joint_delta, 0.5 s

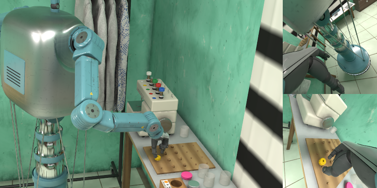R joints -38 35 26 107 60 -43 -26, 266 -463 810, 0 1 -100, 99 12 0, 18, tips 15 24 124, 15 70 125, 6 43 74. L joints -32 76 -25 132 64 -38 -59, 127 262 829, -1 9 -100, 8 99 9, 96, tips 15 12 123, 21 -106 124, 4 -106 125. Torso joints 380. Base. Camera -889 -1500 1752, 64 65 -40, 73 -68 6

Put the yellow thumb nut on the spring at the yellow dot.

R520492478492476504509501t500500500i500500500m500500500 B500500500
